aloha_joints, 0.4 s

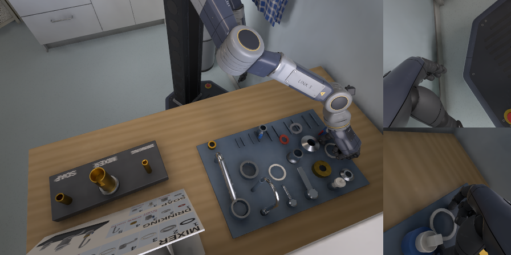R joints 17 71 -101 39 60 -38 43, 707 -168 816, 0 0 -100, 100 -3 0, 40, tips 15 8 117, 16 83 117, 6 43 75, -10 40 66, -22 39 59. L joints -12 -19 14 38 23 -12 -23, 82 240 435, -49 0 -87, -87 0 49, 96, tips 15 12 123, 21 -106 124, 4 -106 125, -13 -107 122, -28 -104 102. Torso joints 604. Base. Camera 543 -718 1505, -33 38 -86, 76 65 0
[-0.215, -0.335, 0.248, 0.662, 0.395, -0.214, -0.396, 1.00, 0.015, 0.012, 0.123, 0.021, -0.106, 0.124, 0.004, -0.106, 0.125, -0.013, -0.107, 0.122, -0.028, -0.104, 0.102, 0.301, 1.245, -1.766, 0.686, 1.051, -0.660, 0.748, 0.41, 0.015, 0.008, 0.117, 0.016, 0.083, 0.117, 0.006, 0.043, 0.075, -0.010, 0.040, 0.066, -0.022, 0.039, 0.059, 0.604, 0.000, 0.000, 0.000]

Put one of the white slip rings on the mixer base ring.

[-0.211, -0.335, 0.247, 0.664, 0.391, -0.217, -0.395, 1.00, 0.015, 0.012, 0.123, 0.021, -0.106, 0.124, 0.004, -0.106, 0.125, -0.013, -0.107, 0.122, -0.028, -0.104, 0.102, 0.289, 1.224, -1.765, 0.656, 1.044, -0.636, 0.744, 0.16, 0.016, 0.018, 0.111, 0.016, 0.076, 0.112, 0.007, 0.043, 0.071, -0.010, 0.040, 0.063, -0.021, 0.040, 0.057, 0.604, 0.000, 0.000, 0.000]
